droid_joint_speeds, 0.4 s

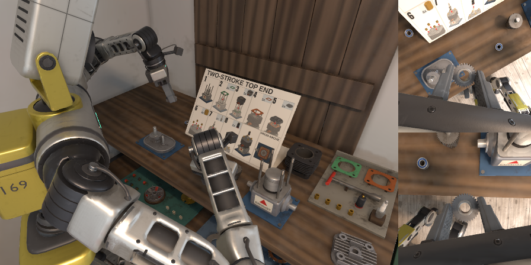R joints 56 47 -61 132 -119 90 39, 375 -116 133, 29 22 -93, 59 -80 -1, 42. L joints 91 66 -68 130 -88 94 45, 375 219 263, 30 -10 -95, -33 -94 0, 35. Torso joints 408. Base. Camera 92 -570 679, 37 74 -57, 89 -45 -1

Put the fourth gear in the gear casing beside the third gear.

[0.00, -0.01, 0.00, 0.00, -0.01, 0.00, 0.00, 0.71, 0.00, 0.01, 0.00, 0.00, 0.00, 0.00, -0.01, 1.00, 0.000, 0.000, 0.000, 0.074]
